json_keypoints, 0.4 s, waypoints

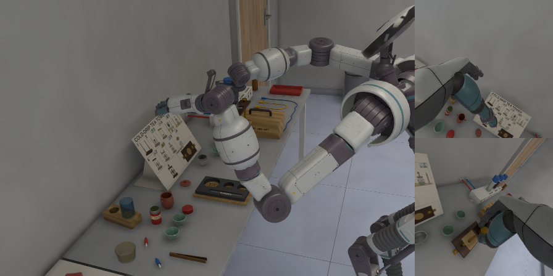R 797 184 275, -1 1 -100, 74 -68 -1, 18, tips 21 37 153, 34 73 154, 9 78 154. L 618 671 519, 76 -44 -49, -50 -86 -1, 119, tips 21 14 152, 30 -130 154, 6 -130 154. Base. Camera -614 1602 1189, 67 -58 -47, -68 -72 -8
{"right": {"points": [798.0, 182.2, 395.4, 783.2, 196.5, 275.7, 811.0, 170.9, 275.1], "thumb": [21.4, 36.9, 153.2], "index": [33.6, 72.9, 154.0], "middle": [8.8, 77.5, 154.5]}, "left": {"points": [527.4, 723.3, 577.2, 583.0, 610.8, 518.2, 653.0, 730.9, 518.9], "thumb": [21.5, 13.5, 151.9], "index": [29.9, -129.6, 153.6], "middle": [5.8, -130.1, 154.5]}, "base": [0.0, 0.0, 0.000]}

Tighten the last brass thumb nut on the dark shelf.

{"right": {"points": [798.6, 182.2, 395.2, 797.6, 193.9, 275.3, 798.0, 171.4, 275.2], "thumb": [22.5, 51.5, 149.2], "index": [32.9, 69.1, 152.8], "middle": [8.5, 70.5, 152.0]}, "left": {"points": [527.7, 723.5, 577.1, 583.3, 610.9, 518.2, 653.4, 730.9, 518.9], "thumb": [21.4, 13.5, 151.9]}}
